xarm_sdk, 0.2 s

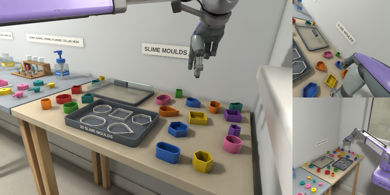R 678 -206 189, 0 0 -100, 92 38 0, 69, tips 15 5 122, 24 90 123, 6 89 123, -9 31 79, -18 32 71. Base. Camera 183 -323 293, 82 44 -37, 49 -87 3
arm.set_servo_cartesian([677.8, -206.2, 188.8, -179.9, -0.1, 112.5])
arm.set_gripper_position(634)
arm.move_thumb(15.2, 5.2, 122.1)
arm.move_index(23.8, 90.2, 122.7)
arm.move_middle(6.0, 89.1, 123.0)
arm.move_ring(-8.8, 31.5, 78.6)
arm.move_little(-18.4, 32.3, 70.5)
base.move(0.0, 0.0, 0.0)

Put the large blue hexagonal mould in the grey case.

arm.set_servo_cartesian([651.3, -196.9, 136.9, -179.8, 0.0, 121.8])
arm.set_gripper_position(602)
arm.move_thumb(15.2, 7.1, 122.1)
arm.move_index(23.8, 87.2, 122.7)
arm.move_middle(6.1, 88.8, 122.9)
arm.move_ring(-8.9, 31.7, 78.7)
arm.move_little(-17.9, 32.2, 71.1)
